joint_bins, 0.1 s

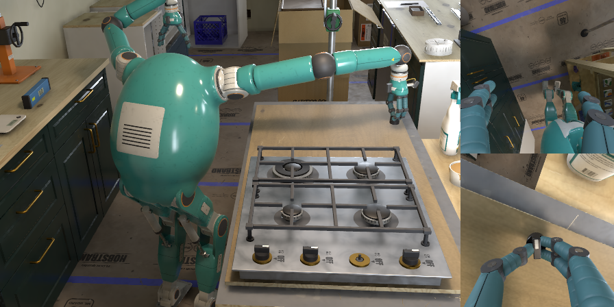R joints 79 106 -73 41 116 -88 92, 351 -772 58, 0 0 -100, -72 -70 0, 5, tips 0 -12 144, 12 10 146, -12 10 146. L joints 120 78 -55 104 -66 115 -29, 446 242 231, 0 1 -100, 0 -100 -1, 126, tips 0 75 145, 12 -74 147, -12 -74 147. Torso joints 387. Base. Camera -1562 -1065 868, 79 41 -45, 44 -90 -5

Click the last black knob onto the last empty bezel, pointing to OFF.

127 138 129 137 130 126 122 0 128 128 128 128 128 128 128 128 128 128 128 128 128 128 128 128 255 128 128 128 128 128 128 128 128 128 128 128 128 128
